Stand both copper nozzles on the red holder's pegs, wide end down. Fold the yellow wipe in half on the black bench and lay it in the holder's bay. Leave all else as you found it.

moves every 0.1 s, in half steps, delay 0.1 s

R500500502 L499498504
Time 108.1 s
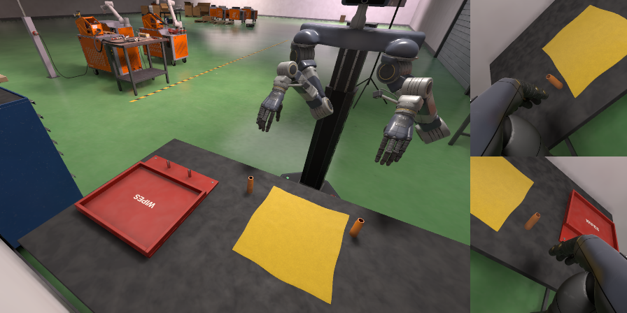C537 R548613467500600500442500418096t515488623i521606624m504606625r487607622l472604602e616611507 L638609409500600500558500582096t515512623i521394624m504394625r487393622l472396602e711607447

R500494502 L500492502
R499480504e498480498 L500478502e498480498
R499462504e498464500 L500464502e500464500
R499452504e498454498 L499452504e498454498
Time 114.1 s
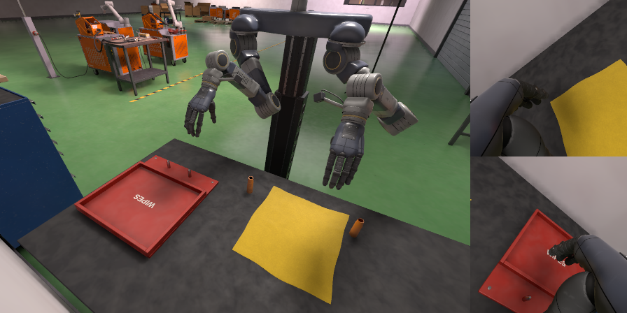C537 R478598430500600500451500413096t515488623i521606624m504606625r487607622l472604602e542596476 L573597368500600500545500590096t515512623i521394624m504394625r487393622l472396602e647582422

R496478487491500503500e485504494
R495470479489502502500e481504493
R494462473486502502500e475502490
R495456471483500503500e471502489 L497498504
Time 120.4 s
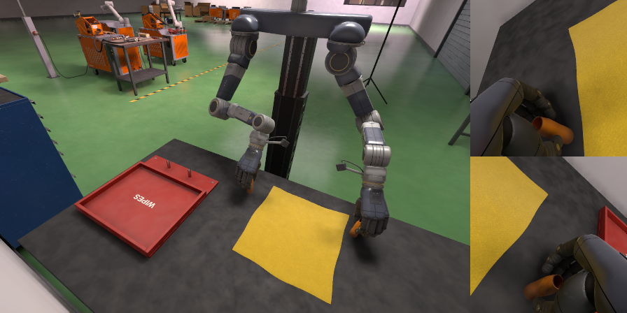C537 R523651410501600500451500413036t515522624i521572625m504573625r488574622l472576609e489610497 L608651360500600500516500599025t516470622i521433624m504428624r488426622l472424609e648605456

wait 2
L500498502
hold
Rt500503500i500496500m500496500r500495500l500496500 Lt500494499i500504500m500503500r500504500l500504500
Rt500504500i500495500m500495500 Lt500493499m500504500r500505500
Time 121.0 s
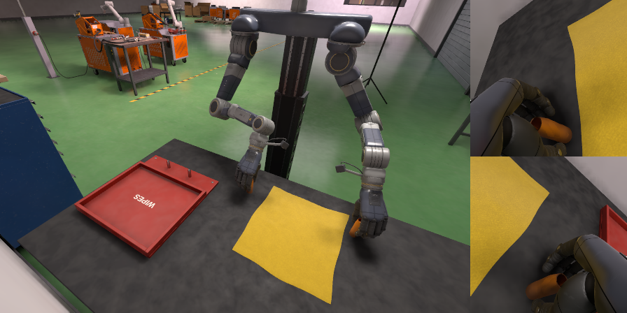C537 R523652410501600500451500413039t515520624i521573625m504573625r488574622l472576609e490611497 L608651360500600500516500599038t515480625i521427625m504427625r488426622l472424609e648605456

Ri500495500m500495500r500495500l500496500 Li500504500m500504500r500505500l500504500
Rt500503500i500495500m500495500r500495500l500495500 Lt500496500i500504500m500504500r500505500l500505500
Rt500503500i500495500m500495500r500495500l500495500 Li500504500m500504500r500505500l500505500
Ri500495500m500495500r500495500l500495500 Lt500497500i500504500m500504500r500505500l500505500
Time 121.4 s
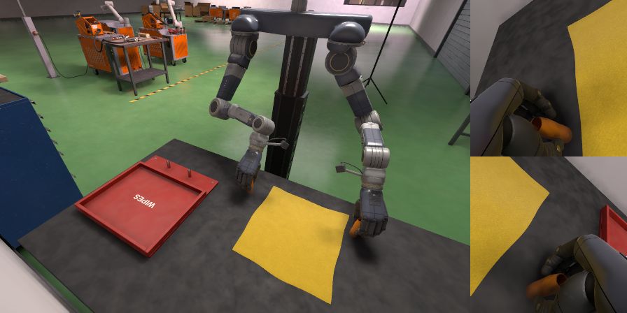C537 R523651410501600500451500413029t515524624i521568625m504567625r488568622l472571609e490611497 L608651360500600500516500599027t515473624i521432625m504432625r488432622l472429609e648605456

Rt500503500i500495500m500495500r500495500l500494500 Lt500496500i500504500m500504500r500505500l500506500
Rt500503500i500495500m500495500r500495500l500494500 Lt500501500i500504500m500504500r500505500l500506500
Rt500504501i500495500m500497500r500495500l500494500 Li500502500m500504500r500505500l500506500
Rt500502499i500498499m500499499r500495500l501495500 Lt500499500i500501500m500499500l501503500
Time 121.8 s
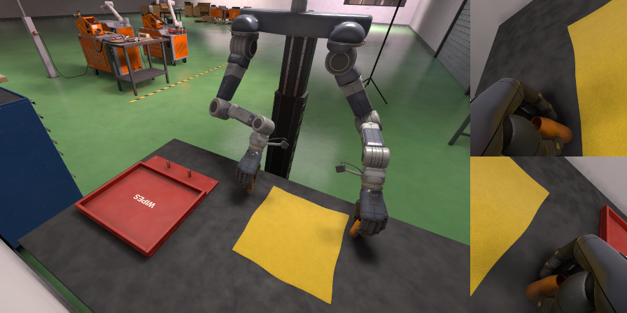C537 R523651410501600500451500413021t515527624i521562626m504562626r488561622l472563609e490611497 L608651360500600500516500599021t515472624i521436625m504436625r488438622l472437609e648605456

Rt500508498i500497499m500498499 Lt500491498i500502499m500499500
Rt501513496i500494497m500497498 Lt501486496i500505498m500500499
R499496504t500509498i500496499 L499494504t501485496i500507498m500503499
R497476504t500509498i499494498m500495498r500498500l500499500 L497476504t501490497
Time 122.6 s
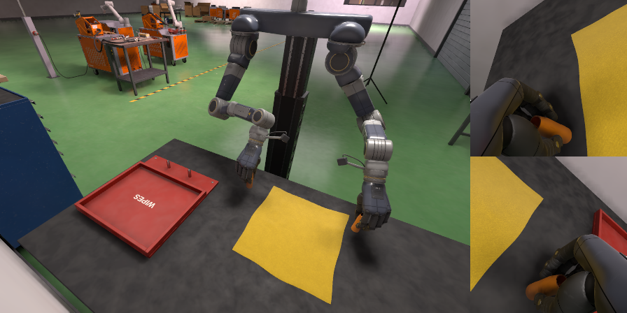C537 R522642410501600500451500413018t515528624i521561625m504561625r488555622l473557609e488609495 L607642361500600500516500599019t515470624i521437626m504436625r488441622l473440609e650603454

R456422519t501513497i500492498 L443422529500510498500t501488497
R442448523t500513496m501495498 L423448538500514498500t501487496i500507498m500504499e496488465
R433474528 L410474544500516500500r500501500e487496470
R428492529 L405490548500518500500i499508498e478504472
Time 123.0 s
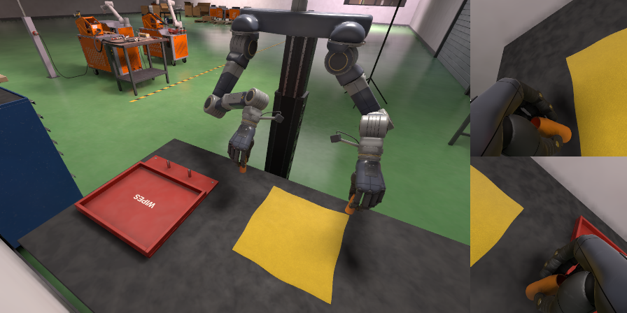C537 R513625413501600499451500413018t516529624i521561626m504562625r488555622l473557609e483606495 L595626366500600500523500597018t515469624i521437625m504436625r488441622l473440609e651600447

R430498529m500494498 L403496547500518500500m501506498e472506471
R431498527 L403498547502518500500e469506469
R429498527 L403500547502520500500e465504464
R428498529 L403500547500520502500e462502461
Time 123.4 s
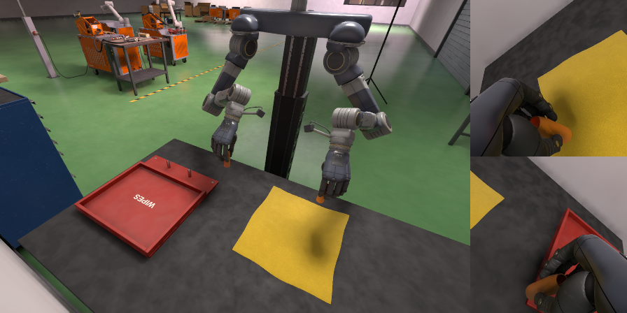C537 R497624419501600500451500413018t515529624i521561626m504562626r488555622l473557609e480609506 L574625376501600500536499593017t515469624i521437625m504436625r488442622l473440609e645600441

R428498529 L405498548500518502500e458502461
R430498529 L405498548500518500500e450500458
R430498529502500502500 L405498548500518500500e444496457
R429498527 L406498546500518500500e442492456
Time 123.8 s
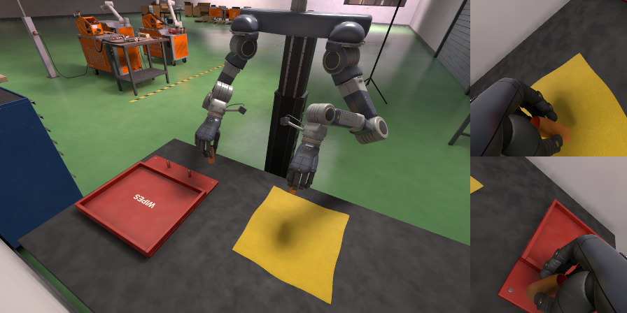C537 R481624425501600500451500413018t515529624i521561626m504562626r488555622l473557609e479610516 L553625386500600501549499587017t515469624i521437625m504436625r488442622l473440609e636601432

R429500527 L406498546500518502500e438490460
R431500527 L405498548500518502500e433490463
R430498529 L405498548500518500500e429488464
R430496529 L406498546500520500500e424484468
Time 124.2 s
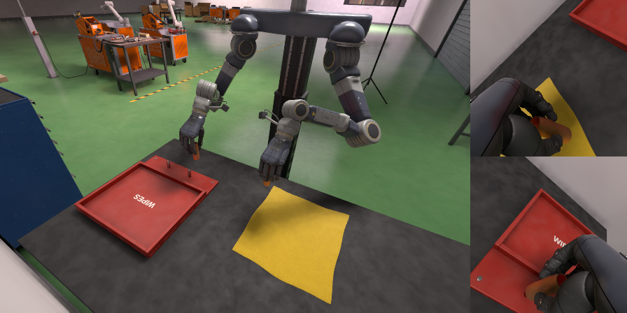C537 R465625431500600500451500413018t515529624i521561626m504562626r488555622l473557609e478610523 L532625396500600501560499580017t515469624i521437625m504436625r488442622l473440609e622599423

R431498527 L405498548500520502500e423484474
R431500527 L408500546500518502500e422482479
R428506529500502500500 L408502546500516502500e419480485
R428522529 L412510545500512502500e422482496
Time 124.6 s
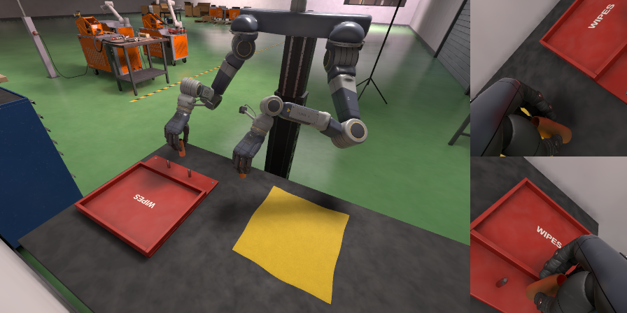C537 R449625437500600500451500413018t515529624i521561626m504562626r488555622l473557609e476609528 L510625406501600501571499570017t515469624i521437625m504437625r488442622l473440609e605595417

R431536527 L421520540500508502500e429488503
R446540524 L440522531498506502500
R465532517 L462518520
R485516508 L487508508
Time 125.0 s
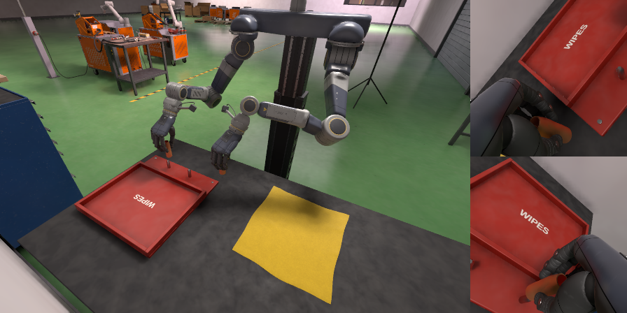C537 R434632442500600500450501413017t515529624i521561626m504562626r488555622l473557609e476609531 L492629414501600500576499565017t515469624i521437625m504437625r488442622l473440609e589592417

L500500502
L504498501
R504498501
hold
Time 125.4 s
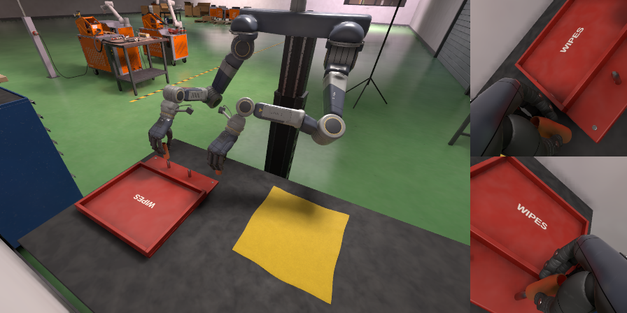C537 R432634443500600500450501413018t515529624i521561626m504562626r488555622l473557609e476609532 L490630415500600500576500564017t515469624i521437625m504437625r488442622l473440609e587592418

hold
R504496501 L504498501
R506496499 L506498499
hold
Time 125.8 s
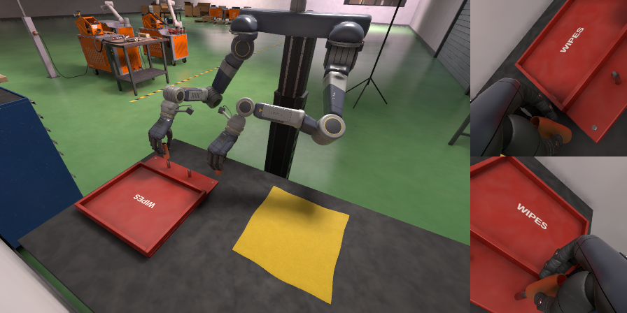C537 R432635443500600500450501413018t515529624i521561626m504562626r488555622l473557609e476609532 L490631415500600500576500565017t515469624i521437625m504437625r488442622l473440609e587592418

R504498501
L504498503
hold
R504504501
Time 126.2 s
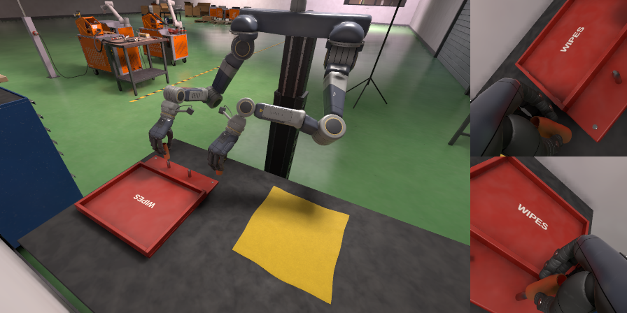C537 R432635443500600500450501413018t515529624i521561626m504562626r488555622l473557609e476609532 L490631415500600500576500564017t515469624i521437625m504437625r488442622l473440609e588593418

R504518501
R504526503498500502500
R504526503
R504526501
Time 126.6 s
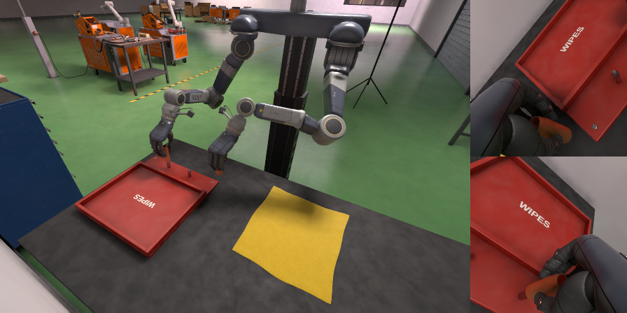C537 R432638443500600500450500413018t515529624i521561626m504562626r488555622l473557609e479611532 L491631415500600500576500565017t515469624i521437625m504437625r488442622l473440609e588593418

R502530500
R502532502
R502530502
R504524501e500498502
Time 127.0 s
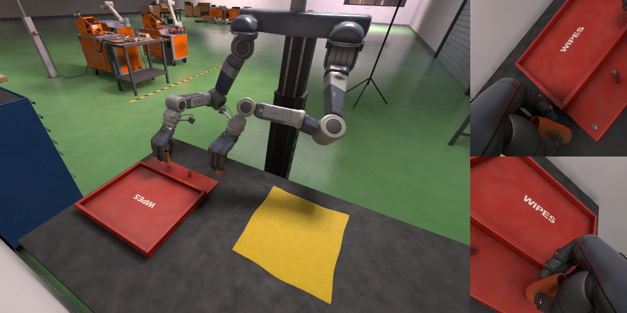C537 R432645443500600500450499413018t515529624i521561626m504562626r488555622l473557609e482612532 L491631415500600500576500565017t515469624i521437625m504437625r488442622l473440609e588593418

Re493496503
hold
R502500502
hold
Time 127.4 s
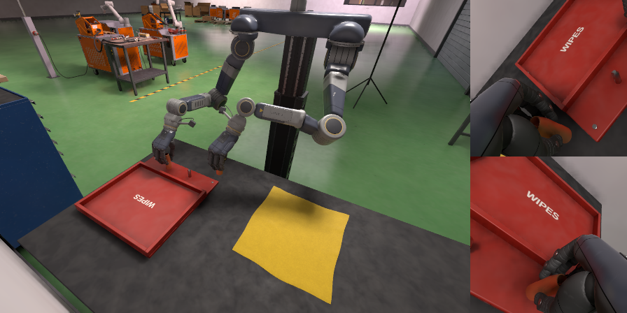C537 R432649443500600499450499413017t515529624i521561626m504561626r488555622l473557609e482612533 L491631415500600500576500564017t515469624i521437625m504437625r488442622l473440609e588593418

Rt501506499i499496499m500497499
Rt500501500i500500501m500499500
Rt500499500i500502500m500502500r500502500l500502500
Rt500498500i500503500m500503500r500503500l500503500
Rt500496500i500504499m500504500r500505500l500505500 L502498500
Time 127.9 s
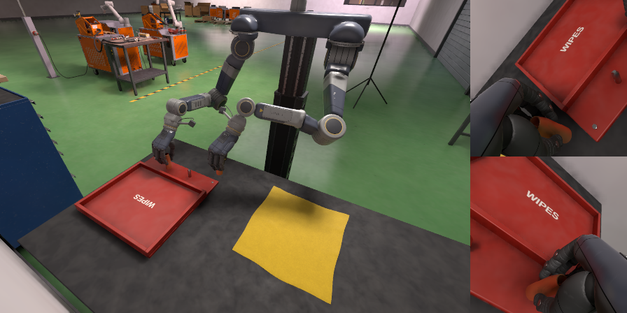C537 R432649443500600499450499413020t515527624i521562626m504562626r488555622l473558609e482612533 L491631415500600500576500565017t515469624i521437625m504437625r488442622l473440609e588593418

Rt500492500i500510500m500509500r500508499l501508500
Ri500510500m500509500r500513500l500512500
Rt500497500i500507500r500510500l501510500 Lt500489497m500507497
Rr500510500l499509500
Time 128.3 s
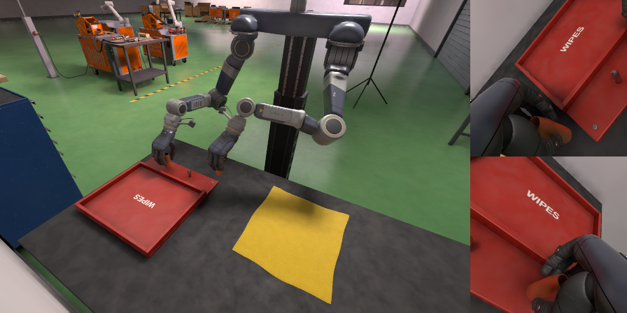C537 R432649443500600500450499413036t515521624i521571626m504571626r488564621l473567610e482612533 L490631415500600500576500565017t515469624i521437625m504437625r488442622l473440609e588593418

hold
R502488500
R502470500 L500496502
R500448502 L493494505
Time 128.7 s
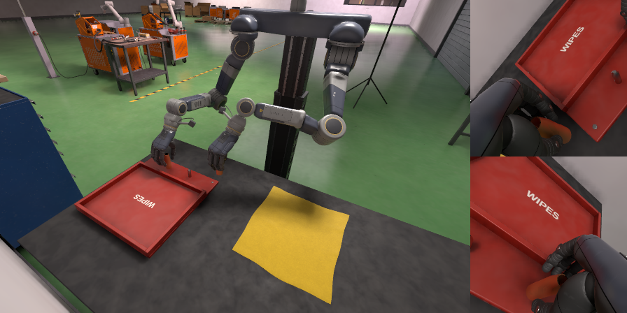C537 R432648443500600500450499413038t515520624i521573626m504573626r488574621l472576610e482612533 L491631415500600500576500565017t515470624i521438625m504437625r488442622l473440609e588593418

R495428505 L487494508
R479424517 L469496515
R459434530 L446496524
R441448541 L428498531e427472515
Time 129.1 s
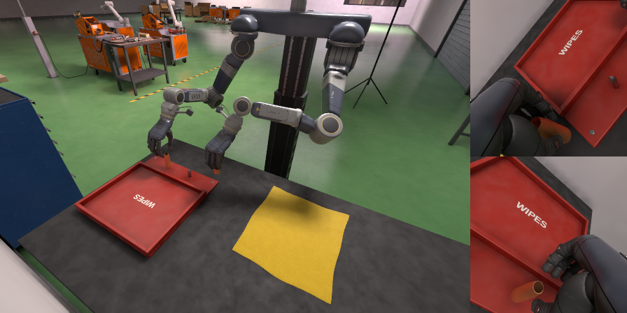C537 R430634444499600499450499413038t515520624i521574626m504573626r488574621l472576610e476609533 L486630417500600500576500565017t515470624i521438625m504437625r488442622l473440609e583591418

R434460548 L419502536e422468522
R433468550 L419506536e422472532
R438474547 L426512535e427476539
R447480540 L439514527e439478539
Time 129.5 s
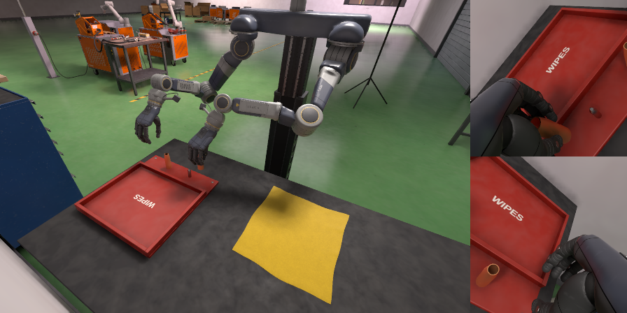C537 R416625454500600499450499413038t515520624i521574626m504573626r488574621l472576610e469604536 L469631424501600500576499564017t515470624i521438625m504437625r488442622l473440609e567585423

R461486530 L454514519
R477492519 L474508512
hold
R502498502 L502498500
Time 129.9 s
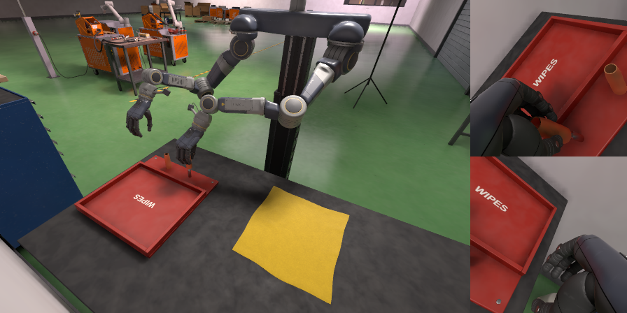C537 R406622461500600499450499413038t515520624i521574626m504573626r488574621l472576610e465600538 L458634429501600500576499564017t515470624i521438625m504437625r488442622l473440609e556582430

hold
hold
L501510504502500500500
L501524506
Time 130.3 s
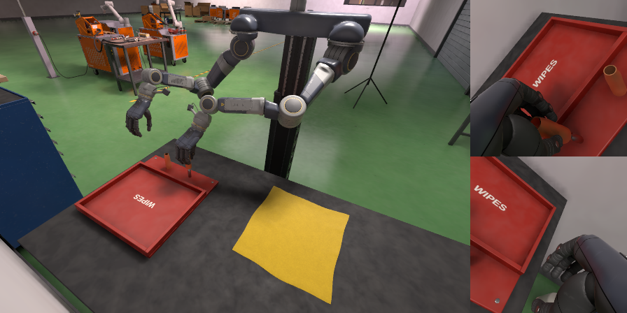C537 R406622461500600499450499413038t515520624i521574626m504573626r488574621l472576610e465600538 L458635428500600500576500565017t515470624i521438625m504437625r488442622l473440609e556582431

L503528505
L504526503500500502500
L504528501
L504532501
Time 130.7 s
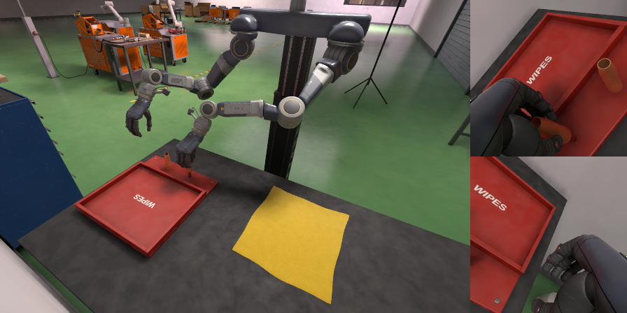C537 R406622461500600499450499413038t515520624i521574626m504573626r488574621l472576610e465600538 L457641429500600501576500565017t515470624i521438625m504437625r488442622l473440609e556584432

L504532501
L504530501
L502516500
hold
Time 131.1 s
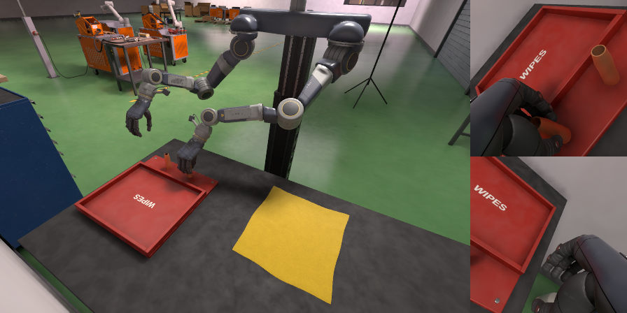C537 R406622461500600500450499413038t515520624i521574626m504573626r488574621l472576610e465600538 L458648429500600501576500565017t515470624i521438625m504437625r488442622l473440609e556586434

hold
L504500501t500491498i500505499m501504499
Lt500497499i500502499m500501499
Lt500501500i500499500m500499500r500499500l500499500
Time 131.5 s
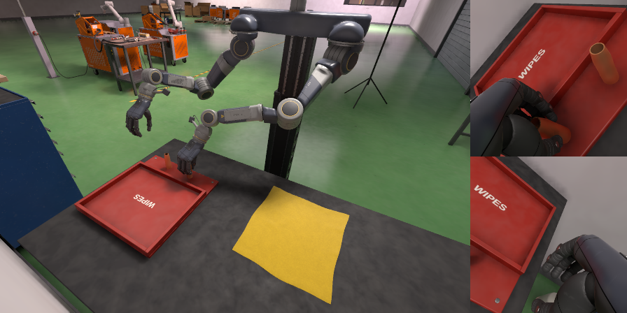C537 R406622461500600499450499413038t515520624i521574626m504573626r488574621l472576610e465600538 L457648429499600501576500565017t515470624i521438625m504437625r488442622l473440609e556586435

Lt500502500i500498500m500498500r500497500l500497500
Lt500503500i500497500m500497500r500496500l500496500
Lt500504500i500496500m500496500r500495500l500495500
Lt500507500i500492500m500492500r500491500l500490500
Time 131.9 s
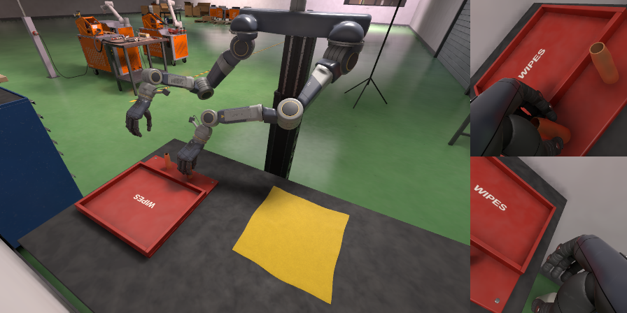C537 R406622461500600500450499413038t515520624i521574626m504573626r488574621l472576610e465600538 L457649429500600501576500565022t515473624i521436625m504435625r488440622l473437609e556586435

Li500492500r500491500l500490500
Lr500490500l500491500
Lr500494500
L502494500
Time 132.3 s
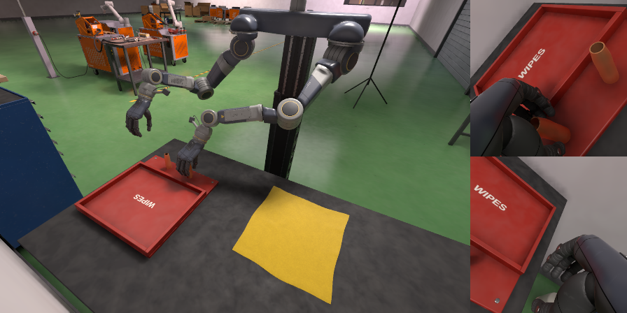C537 R406622461500600500450499413038t515520624i521574626m504573626r488574621l472576610e465600538 L457649429500600501576500565037t515479624i521427625m504427625r488429622l473426610e556586435

L502478500
L504456501
L504434503e497478479
L502422502
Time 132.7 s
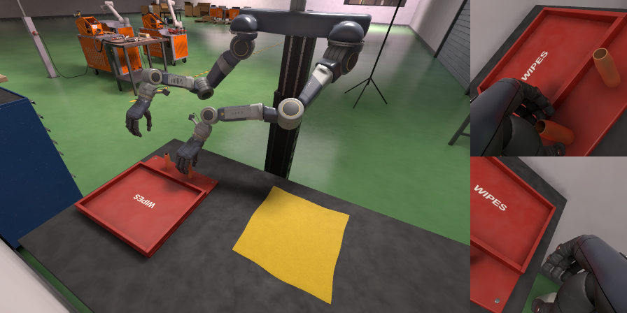C537 R406622461500600499450499413038t515520624i521574626m504573626r488574621l472576610e465600538 L457644429500600501576500565038t515480624i521427625m504427625r488426622l473424610e557585433

L502432500
L504450501
L504472501
hold
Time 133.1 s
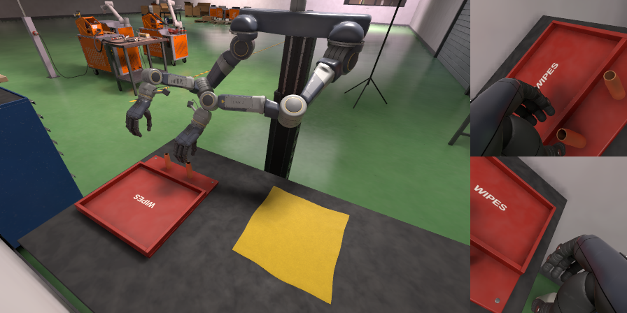C537 R406622461500600499450499413038t515520624i521574626m504573626r488574621l472576610e465600538 L457630429499600501576500565038t515480624i521427625m504427625r488426622l473424610e556581430

hold
hold
Lt500501500i500498501
Lt500508501i499490502m500508496r500506498l500501500
Lt500519502i497480502m501521480r501519487l502515496
